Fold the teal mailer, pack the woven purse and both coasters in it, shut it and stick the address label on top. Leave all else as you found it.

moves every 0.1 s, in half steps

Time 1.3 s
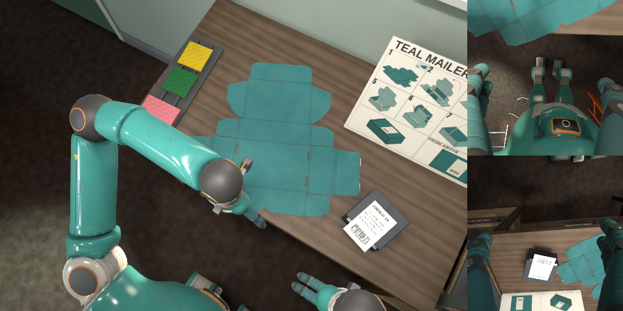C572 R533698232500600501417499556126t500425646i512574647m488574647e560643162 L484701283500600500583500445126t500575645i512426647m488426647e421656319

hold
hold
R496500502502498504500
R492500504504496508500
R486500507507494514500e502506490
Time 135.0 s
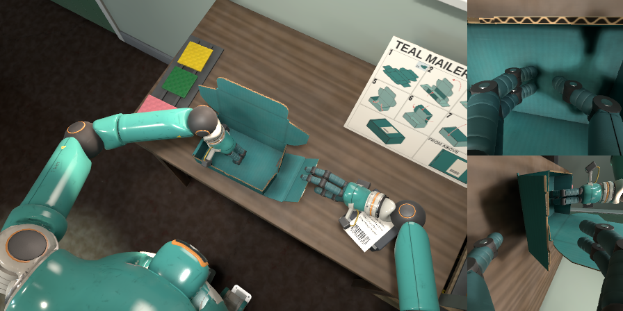C572 R536733301421542544463409520092t500438646i512547647m488547647e567693205 L478755330520598495417520552018t500517644i512483647m488482647e393701325

R551522476487500479500t500505500i500499500m500499500e514470491
R539532482487498477500t500516500i500494499m500494499e510476498
R524538491485498473500t500508500i500496500m500496500 Lt500515506
R508542500483500471500t500511499
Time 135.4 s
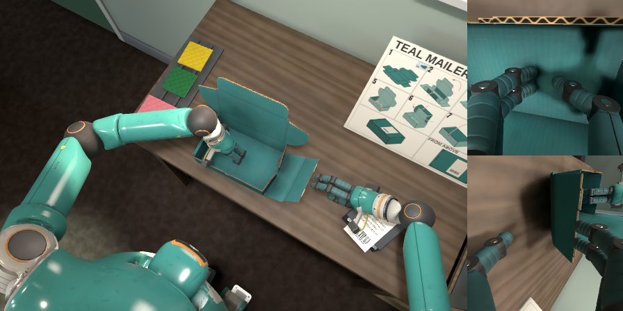C572 R542740297430561538446421529073t500451647i512541647m488541646e569687204 L478754330520598495417520552017t500516645i512483647m488482647e392701326

R496546506485502475500t500500499i500498500m500497500
R479536513491500486500t500512499i500489499m500489499
R463512522t500523497i500481497m500481497 Lt500517505
R455488528t500528494i500480496m500481496
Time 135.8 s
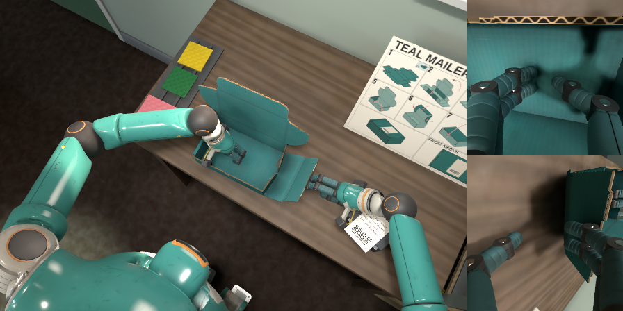C572 R538745299436569534439428533051t500463645i512531646m488531646e569686208 L478754330520598495417520552017t500517645i512483647m488482647e392701326

R453476530502500504500t500496500i500509501m500509501
R451470532504500506500e497492518 Lt500517504
R449474532504502506500e497494520
R447480532504500506500e493500524
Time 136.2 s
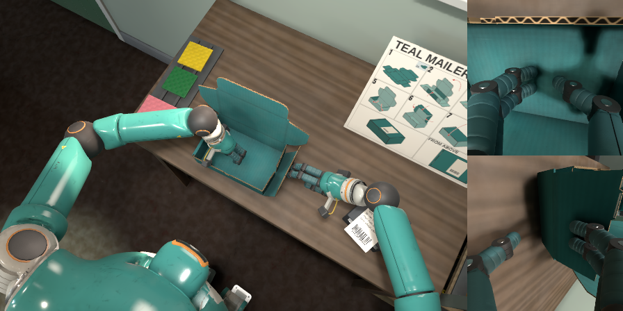C572 R525739306434566536442425532061t500460645i512538647m488538647e568685212 L478754330520598495417520552018t500517645i512483647m488482647e393701326

R445490534504500506500
R444496536504500506500i500503500
R445506534
R449510532502500496500i500503500
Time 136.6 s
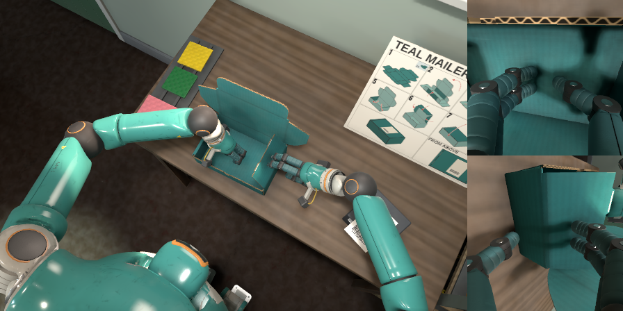C572 R514738312432563537444423530063t500459645i512539647m488539647e565687218 L478754330520598495417520552018t500518645i512483647m488482647e393701325

R457514528502500488500
R467518523499502482500e495478534
R479520515495502472500
R490516510493502472500
